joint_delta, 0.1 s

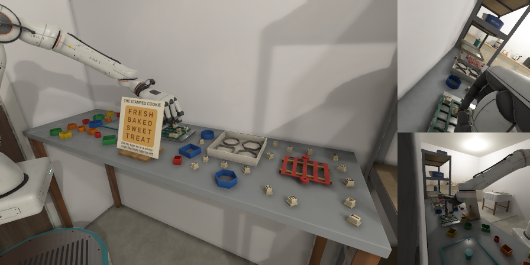R joints -16 19 104 -84 64 100, 708 2 866, 25 -17 -95, 49 -83 28, 0, tips 24 51 155, 26 79 157, 9 64 89, -15 60 80, -31 59 73. Torso joints 355. Base. Camera 434 -803 1189, 41 82 -39, 89 -45 -2

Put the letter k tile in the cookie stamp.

R497506505491501519500t501508496i502492496m500500500r500501500l501499501
